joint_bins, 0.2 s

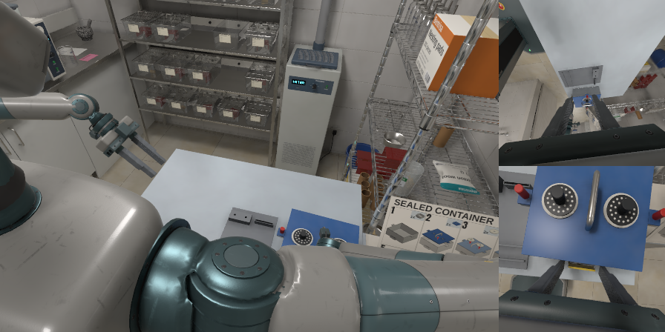R joints 68 71 -120 128 -146 55 82, 385 -385 61, 21 -1 -98, -4 -100 0, 84. L joints 83 63 -96 121 111 -44 -45, 495 158 313, 1 -71 -70, 100 2 0, 50. Torso joints 924. Base. Camera -52 -285 912, 71 19 -68, 27 -96 2

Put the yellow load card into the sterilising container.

133 135 131 137 134 134 123 168 128 128 128 128 128 128 128 100 128 128 128 128
